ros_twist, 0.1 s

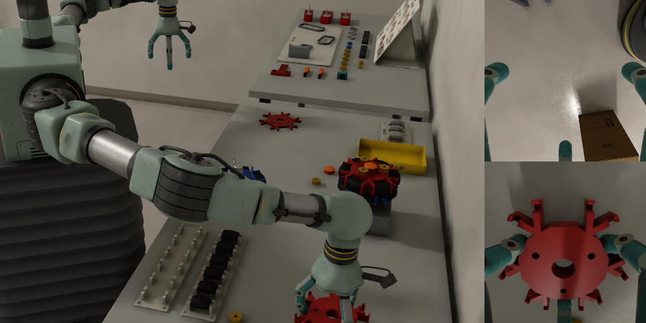R 512 -538 872, 0 0 -100, -89 -45 0, 85, tips 0 -53 146, 44 24 146, -44 24 146. L 397 608 1000, 0 0 -100, -16 -99 0, 133, tips 0 75 147, 64 -37 147, -65 -37 146. Base. Camera 118 -1229 1651, 25 83 -50, 96 -27 2

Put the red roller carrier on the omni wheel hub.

right_twist: {linear: {x: -0.022, y: 0.281, z: 0.057}, angular: {x: 0.00, y: -0.01, z: -0.52}}
right_gripper: {position: 0.070}
right_thumb: {thumb_x: 0.000, thumb_y: 0.000, thumb_z: 0.000}
right_index: {index_x: 0.000, index_y: 0.000, index_z: 0.000}
right_middle: {middle_x: 0.000, middle_y: 0.000, middle_z: 0.000}
left_twist: {linear: {x: 0.000, y: 0.000, z: 0.000}, angular: {x: 0.00, y: 0.00, z: 0.00}}
left_gripper: {position: 0.133}
left_thumb: {thumb_x: 0.000, thumb_y: 0.000, thumb_z: 0.000}
left_index: {index_x: 0.000, index_y: 0.000, index_z: 0.000}
left_middle: {middle_x: 0.000, middle_y: 0.000, middle_z: 0.000}
cmd_vel: {linear: {x: 0.000, y: 0.000}, angular: {z: 0.00}}
